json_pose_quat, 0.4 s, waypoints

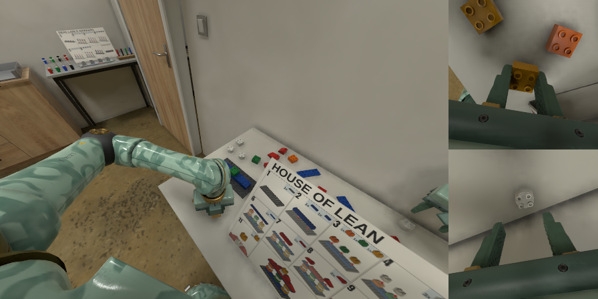R 521 -490 850, 18 -17 -97, 66 75 0, 52. L 360 121 799, 2 -1 -100, 47 -88 1, 31. Base. Camera 173 26 1302, 66 23 -71, 32 -95 0
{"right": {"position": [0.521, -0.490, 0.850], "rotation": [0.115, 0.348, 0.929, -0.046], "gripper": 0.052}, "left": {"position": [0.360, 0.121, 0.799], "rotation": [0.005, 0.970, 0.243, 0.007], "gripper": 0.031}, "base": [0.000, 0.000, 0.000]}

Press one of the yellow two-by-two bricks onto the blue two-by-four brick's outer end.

{"right": {"position": [0.521, -0.491, 0.850]}, "left": {"position": [0.423, 0.090, 0.830], "rotation": [0.000, 0.931, 0.366, 0.002], "gripper": 0.000}}
